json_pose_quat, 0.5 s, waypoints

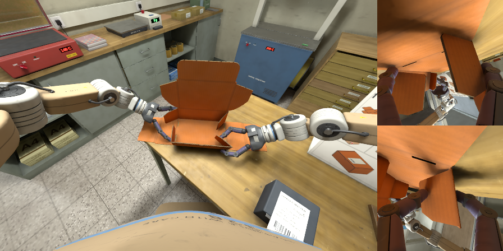R 361 -138 901, 7 83 -56, -98 -6 -21, 38, tips 0 -28 146, 0 27 146. L 471 64 894, -9 -82 -56, 92 -28 26, 126, tips 0 74 146, 0 -77 145. Base. Head 0 52. Camera 96 -1 1359, 62 0 -79, 0 -100 0
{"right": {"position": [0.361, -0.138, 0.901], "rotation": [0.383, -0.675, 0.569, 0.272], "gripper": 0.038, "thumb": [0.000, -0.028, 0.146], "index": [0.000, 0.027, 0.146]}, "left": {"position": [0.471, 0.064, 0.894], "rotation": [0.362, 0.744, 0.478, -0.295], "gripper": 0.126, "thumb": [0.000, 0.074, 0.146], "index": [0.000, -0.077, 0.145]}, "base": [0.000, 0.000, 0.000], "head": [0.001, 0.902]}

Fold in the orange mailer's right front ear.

{"right": {"position": [0.360, -0.138, 0.900], "rotation": [0.381, -0.665, 0.578, 0.280], "gripper": 0.033, "thumb": [0.000, -0.031, 0.146], "index": [0.000, 0.018, 0.146]}, "left": {"position": [0.472, 0.064, 0.886], "rotation": [0.373, 0.749, 0.470, -0.280], "gripper": 0.119, "thumb": [0.000, 0.072, 0.146], "index": [0.000, -0.071, 0.147]}}
